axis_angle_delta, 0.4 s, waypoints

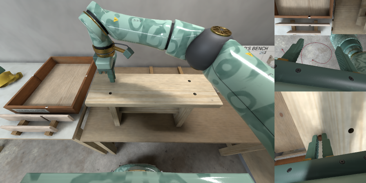R 473 109 1018, 0 0 -100, -100 1 0, 10. L 368 405 1161, 2 0 -100, -22 -97 0, 77. Base. Head 0 52. Camera 156 0 1330, 62 0 -79, 0 -100 0

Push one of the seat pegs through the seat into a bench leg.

right position: 0.1 -0.1 0.0; rotation: -0.33 0.93 0.15 0.1; gripper: 2.1
left position: 0.0 0.0 0.0
